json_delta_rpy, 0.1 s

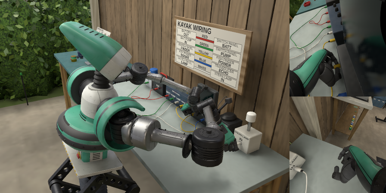R 515 -280 122, 38 19 -90, -1 -98 -20, 13, tips 17 27 106, 18 67 108, 6 43 74, -10 40 66, -21 39 59. L 666 141 30, 37 -12 -92, 15 -97 19, 1, tips 15 -35 106, 18 -57 108, 7 -46 62, -10 -43 56, -22 -42 51. Base. Camera -255 -940 805, 43 80 -42, 88 -48 -1

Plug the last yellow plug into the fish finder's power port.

{"left": {"position": {"x": -2.8, "y": 0.6, "z": 0.9}, "rotation": {"roll": 0.2, "pitch": -0.1, "yaw": -0.7}, "grip": 0.00}}
